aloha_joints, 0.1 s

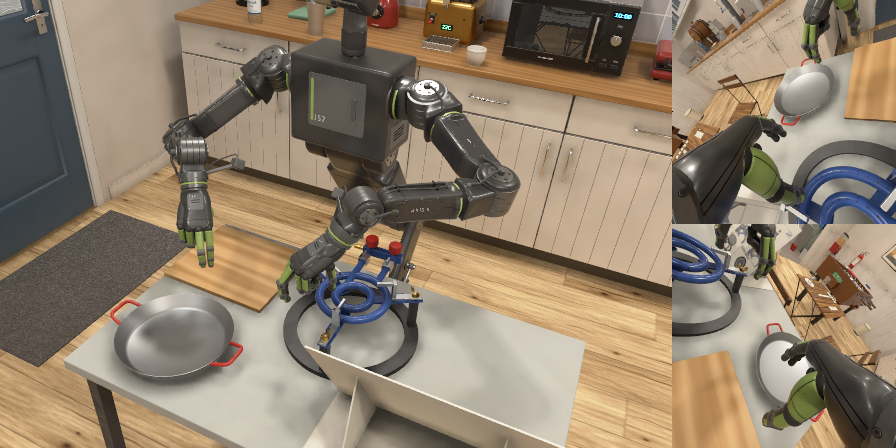R joints 50 32 -47 103 53 -76 10, 516 -94 154, 0 0 -100, 76 65 0, 82, tips 15 -2 124, 24 95 125, 7 95 125, -10 40 66, -22 39 60. L joints 71 52 -73 97 79 -58 0, 528 189 169, -3 0 -100, -73 68 3, 82, tips 15 2 124, 23 -95 125, 6 -95 125, -10 -40 66, -22 -39 60. Torso joints 417. Base. Camera 1336 680 967, -73 -39 -56, -49 87 3
[1.240, 0.906, -1.270, 1.701, 1.386, -1.011, 0.008, 0.86, 0.015, 0.002, 0.124, 0.023, -0.095, 0.125, 0.006, -0.095, 0.125, -0.010, -0.040, 0.066, -0.022, -0.039, 0.060, 0.867, 0.567, -0.819, 1.790, 0.918, -1.321, 0.181, 0.85, 0.015, -0.002, 0.124, 0.024, 0.095, 0.125, 0.007, 0.095, 0.125, -0.010, 0.040, 0.066, -0.022, 0.039, 0.060, 0.417, 0.000, 0.000, 0.000]

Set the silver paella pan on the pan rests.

[1.259, 0.721, -1.349, 1.592, 1.073, -1.010, 0.451, 0.85, 0.015, 0.002, 0.124, 0.023, -0.095, 0.125, 0.006, -0.095, 0.125, -0.010, -0.040, 0.065, -0.021, -0.039, 0.059, 0.873, 0.545, -0.802, 1.616, 0.813, -1.260, 0.244, 0.85, 0.015, -0.002, 0.124, 0.024, 0.095, 0.125, 0.007, 0.095, 0.125, -0.010, 0.040, 0.066, -0.021, 0.040, 0.059, 0.417, 0.000, 0.000, 0.000]
